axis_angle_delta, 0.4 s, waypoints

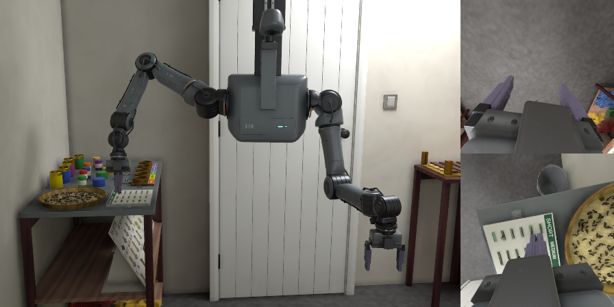R 130 -608 907, 29 4 -96, 14 -99 1, 2. L 502 383 762, 0 0 -100, 0 -100 0, 94. Base. Camera 2040 -65 1439, -98 -4 -19, -4 100 1

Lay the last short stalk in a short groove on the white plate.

right position: 0.5 9.3 -0.9; rotation: 0.49 0.54 -0.68 0.6; gripper: 0.0
left position: 0.0 0.0 0.0
base: 0.0 0.0 0.0
